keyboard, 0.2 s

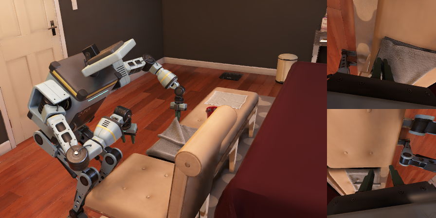R -222 864 1469, 3 94 33, -98 -3 20, 43. L 63 1007 1988, -11 97 -23, 88 -1 -47, 6. Camera 1546, -2 42 91, 100 4 0

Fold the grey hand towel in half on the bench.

L> d6 f9 w14 x1
